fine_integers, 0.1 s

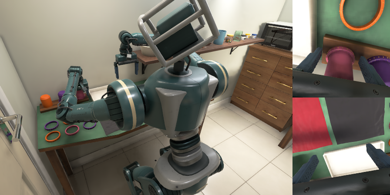R 414 43 965, 0 0 -100, 0 100 0, 110. L 613 306 781, 29 1 -96, -2 100 0, 84. Base. Camera -388 380 1374, 72 -42 -55, -49 -87 2
41429,4294,96543,0,-31409,-2,11000,61282,30552,78127,-289,28491,79,8417,0,0,0

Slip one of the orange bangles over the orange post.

41429,4291,96552,-2,-31412,-1,11000,59063,30633,79290,-296,28503,75,8417,-14,-10,-1
